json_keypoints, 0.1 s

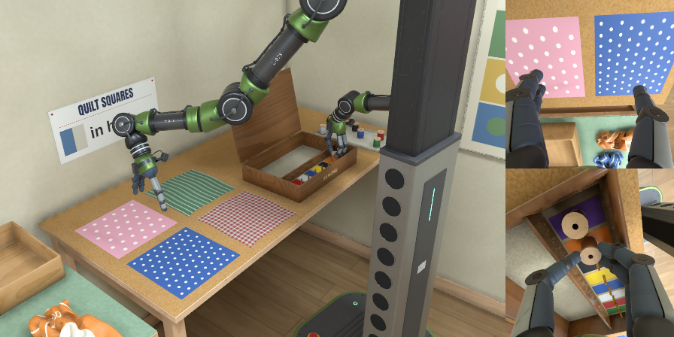R 358 -206 67, -4 6 -100, -98 17 5, 22, tips 0 -20 145, 12 19 146, -12 19 147. L 442 594 167, 0 0 -100, -100 0 0, 126, tips 0 75 145, 12 -74 147, -12 -74 147. Base. Camera -760 1213 965, 66 -58 -48, -67 -74 -4
{"right": {"points": [363.5, -213.5, 187.0, 379.0, -209.6, 66.2, 337.7, -202.3, 68.4], "thumb": [0.0, -20.3, 144.8], "index": [11.5, 19.0, 145.9], "middle": [-11.5, 18.5, 146.8]}, "left": {"points": [442.6, 594.0, 287.5, 369.4, 593.8, 167.6, 515.5, 593.8, 167.3], "thumb": [0.0, 75.2, 145.4], "index": [11.5, -74.1, 146.5], "middle": [-11.5, -74.1, 146.5]}, "base": [0.0, 0.0, 0.000]}

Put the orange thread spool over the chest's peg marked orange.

{"right": {"points": [363.6, -213.5, 187.0, 378.9, -209.5, 66.2, 338.0, -202.2, 68.5], "thumb": [0.0, -21.3, 144.8], "index": [11.5, 20.0, 145.9], "middle": [-11.5, 19.5, 146.8]}, "left": {"points": [442.4, 593.8, 287.6, 369.2, 593.6, 167.6, 515.3, 593.6, 167.5]}}
